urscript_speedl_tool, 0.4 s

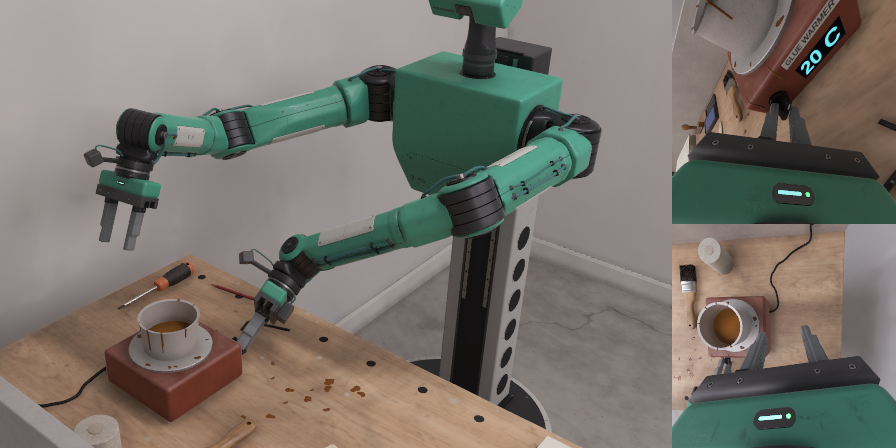R -390 741 1310, -22 90 -39, -86 1 51, 50. L -159 934 1255, -52 56 -65, -5 74 67, 17. Camera 1854, 1 47 88, 100 -2 0

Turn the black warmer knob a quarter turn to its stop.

speedl(in_tool([-0.001, 0.004, 0.000, 0.00, 0.00, 0.00]), a=5) # right
rq_move(139) # right
speedl(in_tool([0.001, 0.003, 0.000, -0.01, -0.01, 1.07]), a=5) # left
rq_move(224) # left
